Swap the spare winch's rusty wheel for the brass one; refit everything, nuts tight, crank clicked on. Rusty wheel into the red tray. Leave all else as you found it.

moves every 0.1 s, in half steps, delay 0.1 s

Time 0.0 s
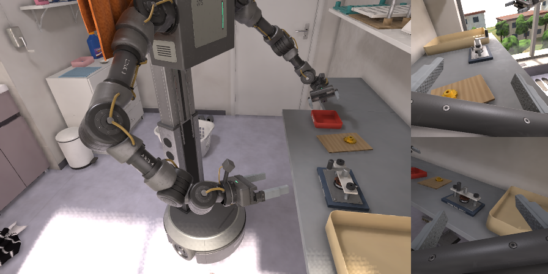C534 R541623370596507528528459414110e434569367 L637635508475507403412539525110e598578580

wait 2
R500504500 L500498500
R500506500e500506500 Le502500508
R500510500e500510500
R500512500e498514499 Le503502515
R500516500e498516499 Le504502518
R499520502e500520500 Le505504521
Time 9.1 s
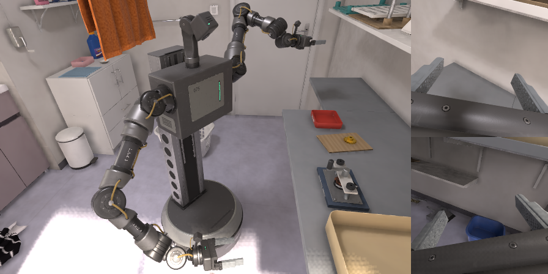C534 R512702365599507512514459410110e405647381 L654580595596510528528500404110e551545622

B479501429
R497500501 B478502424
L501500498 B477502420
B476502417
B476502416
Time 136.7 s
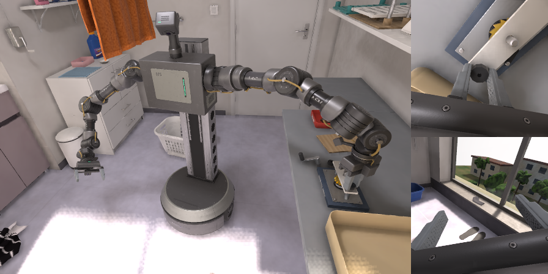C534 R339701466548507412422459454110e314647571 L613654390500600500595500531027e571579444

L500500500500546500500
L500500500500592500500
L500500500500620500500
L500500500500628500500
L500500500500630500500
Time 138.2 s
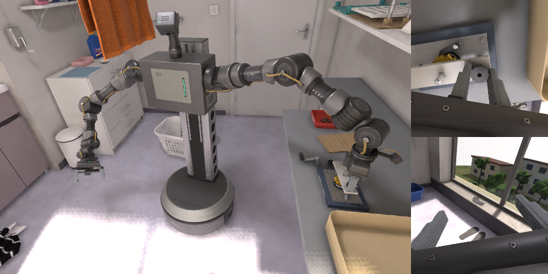C534 R339701466548507412422459454110e314647571 L613654390500600500436500423026e570568447

L499500502500628500500
L499500502500628500500
L499500502500630500500
L499500502500628500500e502524492
L500500500500630500500
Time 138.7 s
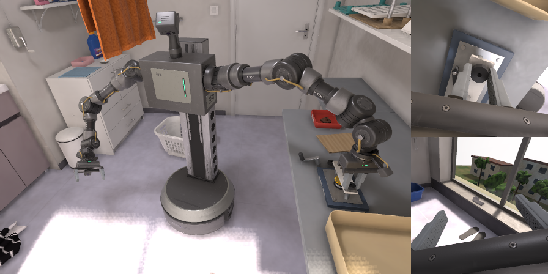C534 R339701466548507412422459454110e314647571 L613654390500600500401500516026e568569445

L500500500500628500500
L500500500500628500500
L500500500500628500500
L499500502500628500500e515532501
L499500502500628500500e511522501
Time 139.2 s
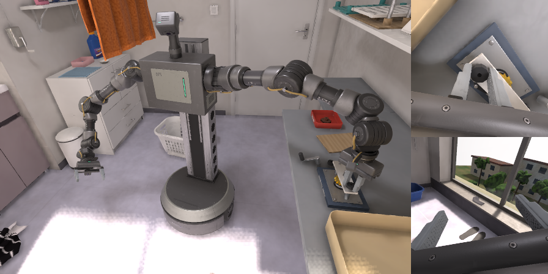C534 R339701466548507412422459454110e314647571 L613655390500600500465500594026e570576444

L499500502500628500500e505506503
L500500500500628500500e500500500
L500500500500628500500e500500500
L500500500500628500500
L500500500500622500500
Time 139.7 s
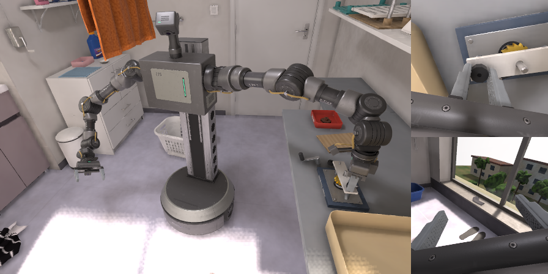C534 R339701466548507412422459454110e314647571 L613655390500600500563500577026e572579444

L500500500500584500500e513522505
hold
hold
L500500500500500500500
hold
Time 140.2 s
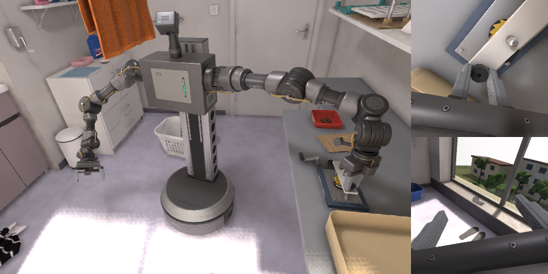C534 R339701466548507412422459454110e314647570 L613655390500600500595500530026e574583445

L500500500500500500510
L500500500500500500509
hold
hold
L500500500500474500500
L500500500500430500500
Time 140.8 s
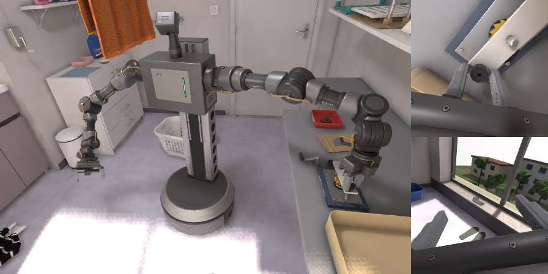C534 R339701466548507412422459454110e314647570 L613655390500600500595500530035e574583445

L500498500500392500500
L499498502500374500500
L499498502500372500500
L500500500501370498500
L500500500501372498500
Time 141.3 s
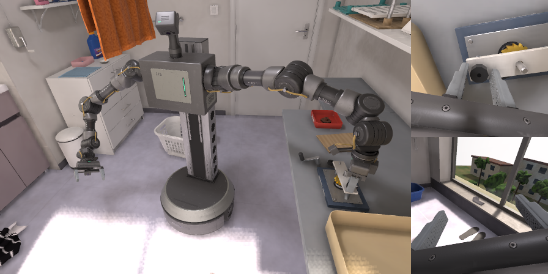C534 R339701466548507412422459454110e314647570 L613655390499600500546500589035e570575444

L500500500501372498500
L500498500500374500500
L500498500500372500500
L500500500500370500500
L500500500500370500500
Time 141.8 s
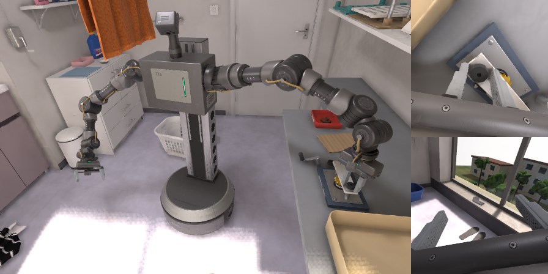C534 R339701466548507412422459454110e314647570 L613655390499600500446500584035e569570445

L502500501501372498500
L502500501501372498500
L500500500501374498500
L500500500500372500500
L500498500500372500500
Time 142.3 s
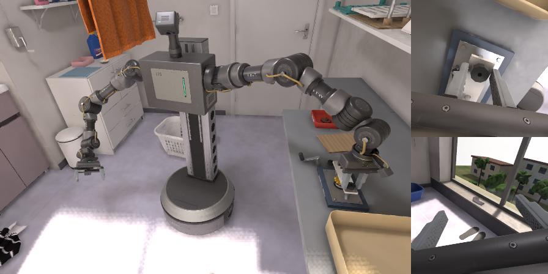C534 R339701466548507412422459454110e314647570 L613655390500600500400500495035e570568446

L500500500500372500500
L500500500501372498500
L500500500501372498500
L500500500501374498500
L500500500500374500500
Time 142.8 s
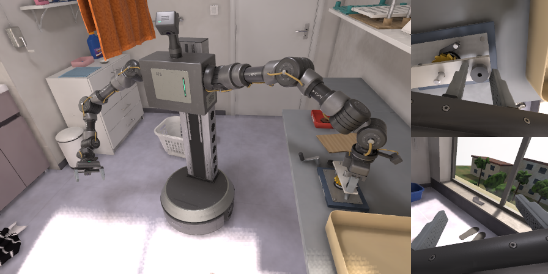C534 R339701466548507412422459454110e314647570 L613655390500600500455500411035e571571447

L501500503500372500500
L502500501500372500500
L500500500500370500500
L500500500500372500500
L500500500502372501500e496518491
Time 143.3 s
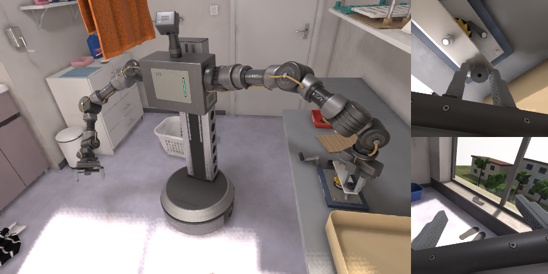C534 R339701466548507412422459454110e314647570 L613655390500600500554500416035e572576445

L500500500502372501500e497510494
L500500500500370500500e498500499
L499498502500372500500e500502500
L499500502500398500500
L500500500500442500500
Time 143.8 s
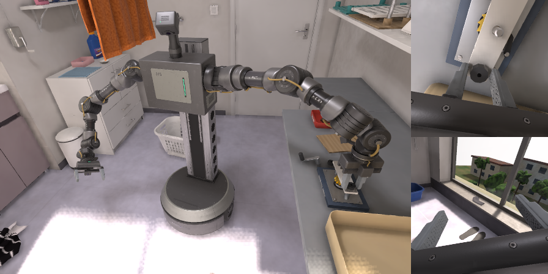C534 R339701466548507412422459454110e314647570 L613655390500600500600500505035e571578444

hold
hold
hold
L499498502500500500465
hold
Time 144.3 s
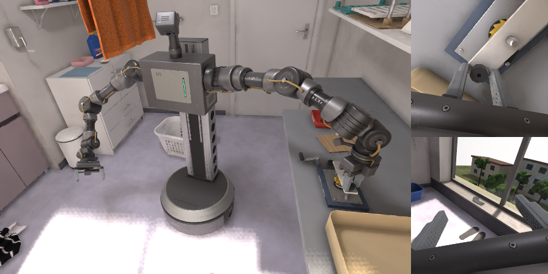C534 R339701466548507412422459454110e314647571 L613655390500600500595500530035e571579444

L500500500
hold
L500500500500508500500
L500500500500548500500
L500500500500592500500
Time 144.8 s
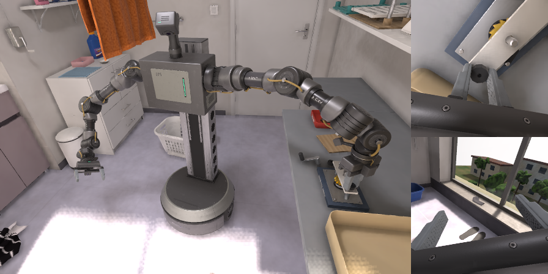C534 R339701466548507412422459454110e314647571 L613655390500600500596500528026e571579444

L500500500500622500500
L500500500500628500500
L500500500500628500500
L500500500500630500500
L500500500500628500500
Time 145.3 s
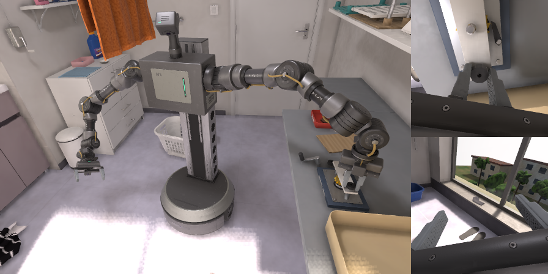C534 R339701466548507412422459454110e314647571 L613655390500600500577500436026e572574446

L500500500500628500500
L498500499500628500500
L497500501500628500500
L497500501500628500500
L499500502500628500500
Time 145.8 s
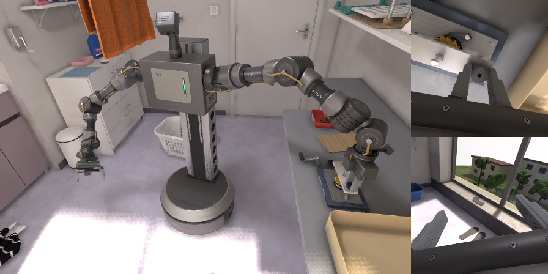C534 R340701466548507412422459454110e314647571 L613655390500600500484500401026e571569447

L499500502500630500500
L499500502500630500500
L499500502500628500500
L499500502500628500500
L499500502500628500500
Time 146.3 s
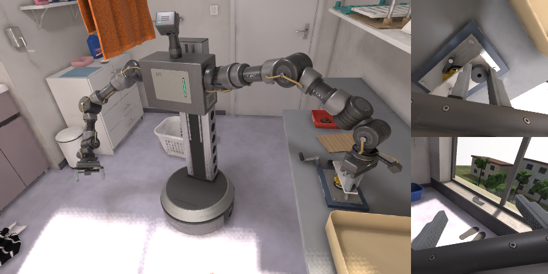C534 R339701466548507412422459454110e314647571 L613655390500600500406500465026e569568446

L499500502500628500500
L499500502500628500500
L499500502500628500500e505530491
L501500503500630500500
L501500503500630500500
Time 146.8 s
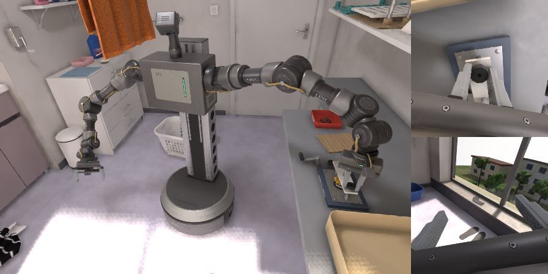C534 R339701466548507412422459454110e314647571 L613655390500600500422500563026e569571444

L501500503500630500500
L501500503500628500500e515532501
L502500501500630500500e509520500
L502500501500628500500e504510500
L502500501500628500500e500500500
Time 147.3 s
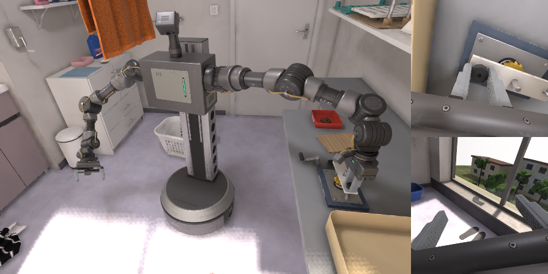C534 R339701466548507412422459454110e314647570 L613655390500600500517500599026e572579444

L502500501500628500500e502502501
L502500501500630500500
L500500500500622500500e514528503
L500500500500584500500
L500500500500538500500
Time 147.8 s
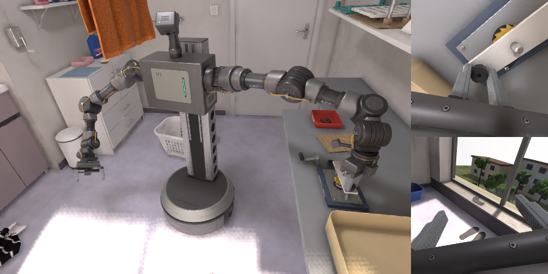C534 R339701466548507412422459454110e314647570 L613655390500600500592500538026e573581445

hold
hold
L500500500500500500510
L500500500500500500509
hold
hold
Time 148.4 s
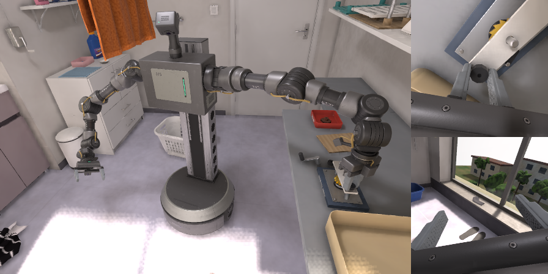C534 R339701466548507412422459454110e314647570 L613655390500600500595500530035e574583445

L500500500500492500500
L500500500500454500500
L500498500500410500500
L500498500500378500500
L500498500500370500500
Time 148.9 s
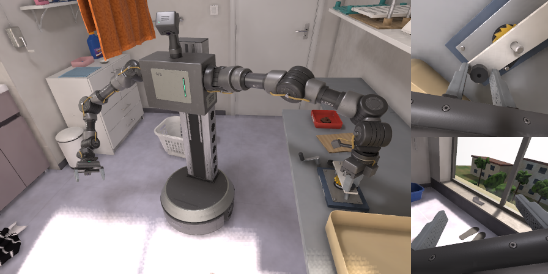C534 R340701466548507412422459454110e314647570 L613655390499600500584500554035e573580445

L500500500501370498500
L500500500501372498500
L500500500501372498500
L500498500498372499500
L500498500500372500500
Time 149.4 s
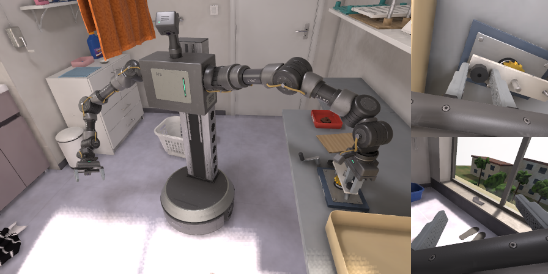C534 R339701466548507412422459454110e314647570 L613655390500600500495500600035e569572444

L500498500500372500500
L500500500500372500500
L502502501501372498500
L500500500501372498500
L500500500501372498500
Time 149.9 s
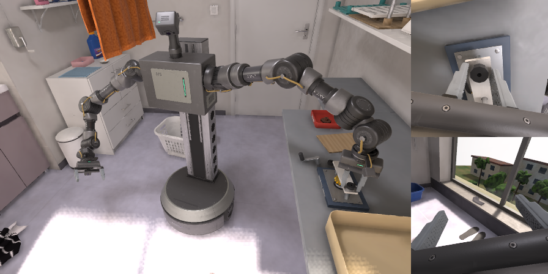C534 R339701466548507412422459454110e314647570 L613655390500600500411500546035e569569446

L500500500500372500500
L500500500500372500500
L500498500500372500500
L500498500501372498500
L502500501501374498500
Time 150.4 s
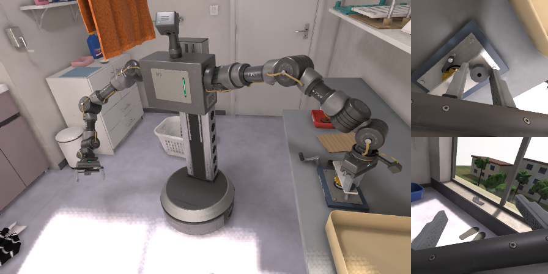C534 R339701466548507412422459454110e314647570 L613655390499600500416499445035e571569447

L500500500500372500500
L500500500500372500500
L499500502500372500500
L499500502502372501500
L500500500500372500500
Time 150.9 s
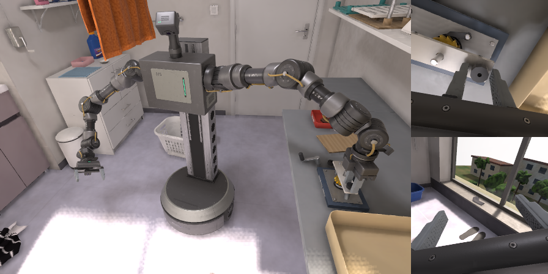C534 R339701466548507412422459454110e314647570 L613655390500600500505500400035e572573446

L500500500500372500500
L502500501500374500500
L500500500502372501500e497510494
L500500500502372501500e497504496
L498500499500370500500e499494502
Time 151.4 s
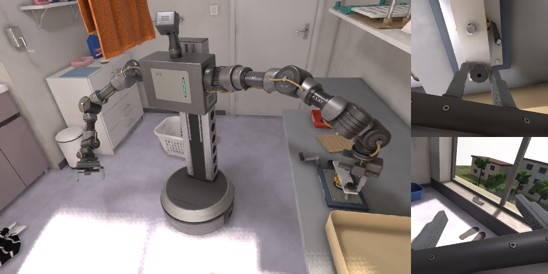C534 R339701466548507412422459454110e314647570 L613655390500600500589500454035e571579444

L499500502500380500500e500502500
L499500502500418500500
L500500500500462500500
L500500500
L500498500500500500500
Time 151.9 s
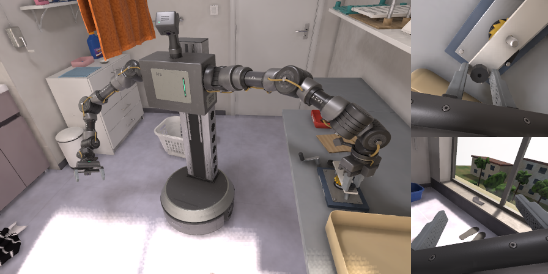C534 R339701466548507412422459454110e314647571 L613655390500600500595500530035e571579444

hold
hold
L500500500500500500465
hold
hold
hold
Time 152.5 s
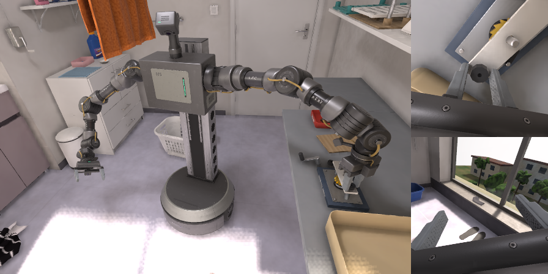C534 R339701466548507412422459454110e314647570 L613655390500600500595500530028e571579444

L500500500
hold
L500500500500526500500
L500500500500570500500
L500500500500608500500
L500500500500624500500
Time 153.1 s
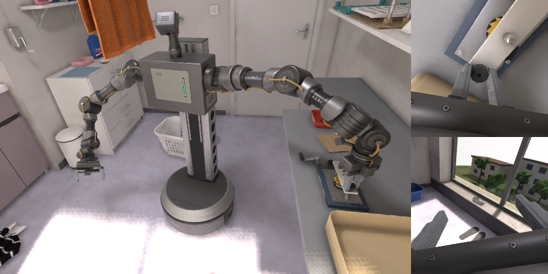C534 R339701466548507412422459454110e314647570 L613655390500600500599500513026e571578444

L500500500500628500500
L500500500500628500500
L500500500500628500500
L500500500500630500500
L500500500500630500500
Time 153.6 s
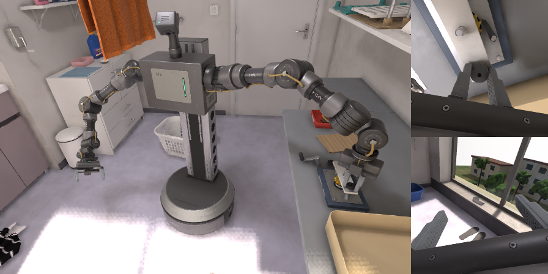C534 R339701466548507412422459454110e314647570 L613655390500600500563500422026e571572446

L500500500500628500500
L500500500500628500500
L500500500500630500500
L499500502500628500500
L499500502500628500500
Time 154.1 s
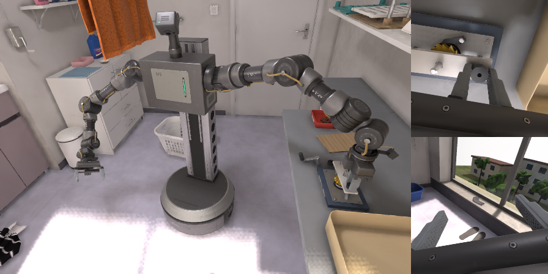C534 R339701466548507412422459454110e314647570 L613655390500600500463500407026e570569447

L499500502500626500500
L499500502500626500500
L499500502500628500500
L499500502500628500500
L499500502500628500500
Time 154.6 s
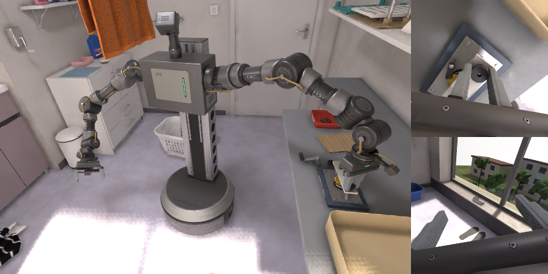C534 R339701466548507412422459454110e314647571 L613655390500600500401500485026e569569445

L499500502500628500500
L500500500500630500500e508534493
L500500500500628500500
L500500500500630500500
L502500501500628500500
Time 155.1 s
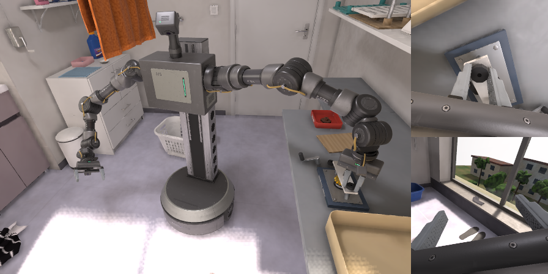C534 R339701466548507412422459454110e314647570 L613655390500600500438500578026e569574444

L502500501500628500500e512524502
L502500501500628500500e504510500
L500500500500628500500e498498499
L500500500500628500500e500500500
L500500500500628500500e503508499
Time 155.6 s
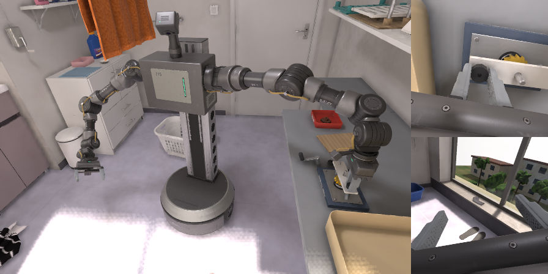C534 R339701466548507412422459454110e314647571 L613655390500600500537500593026e572579444

L500500500500630500500
L500500500500608500500
L500500500500564500500
L499500502500524500500
hold
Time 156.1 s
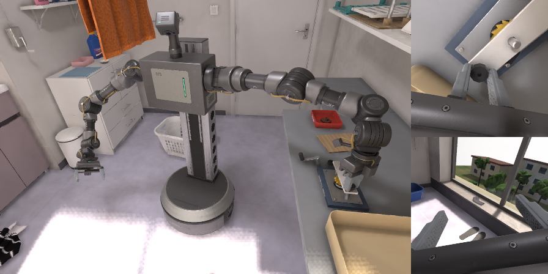C534 R340701466548507412422459454110e314647570 L613655390500600500595500532027e574583445

hold
L499500502500502500510
hold
hold
hold
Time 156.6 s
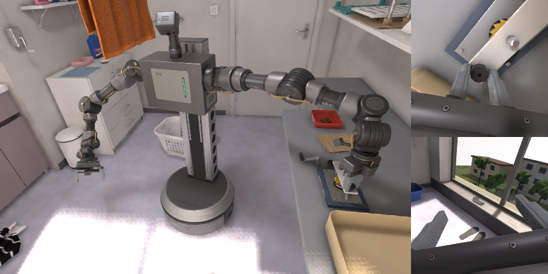C534 R339701466548507412422459454110e314647570 L613655390500600500595500530036e574583445

L500498500
L500484500
L501468503500494500500
L503456515500466500500
L504452530500432500500
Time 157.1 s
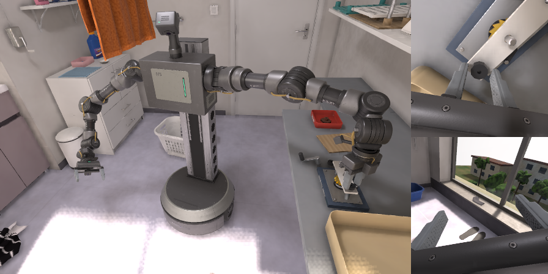C534 R339701466548507412422459454110e314647570 L613652390500600500595500532037e574582446

L507454545500404500500
L510458553500392500500
L512468561500386500500
L511476567502384501500
L513488573502384501500
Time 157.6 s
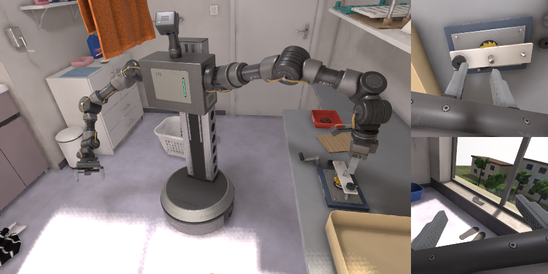C534 R339701466548507412422459454110e314647570 L615642402500600499542501591037e568565446

L514496576502386501500
L513504577501386498500
L513512573501386498500
L511520567501384498500
L511530563502386501500
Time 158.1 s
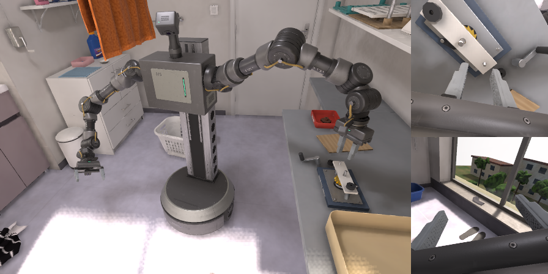C534 R339701466548507412422459454110e314647570 L619642419500600500452500587037e563551451

L511540559502386501500
L511550556500384500500
L507558549500384500500
L507562545500384500500
L508562543500390500500
